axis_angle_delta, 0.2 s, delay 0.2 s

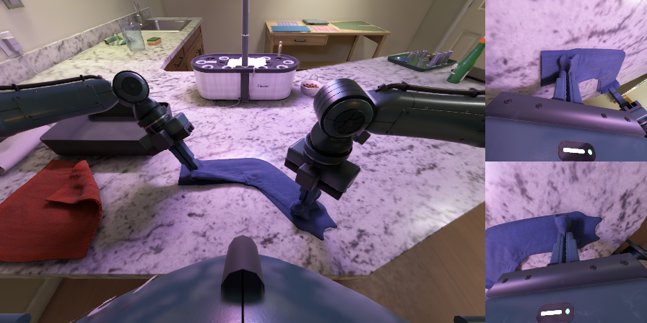R 330 -137 948, -1 -3 -100, -74 -67 3, 4. L 433 127 939, -23 -49 -84, 11 -87 48, 3. Base. Head 0 46. Camera 110 0 1283, 70 0 -72, 0 -100 0

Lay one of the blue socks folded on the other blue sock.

right position: 4.6 5.4 4.0; rotation: -0.41 0.35 0.84 8.1; gripper: 0.5
left rotation: -0.99 -0.11 -0.13 0.1; gripper: 0.0
base: 0.0 0.0 0.0
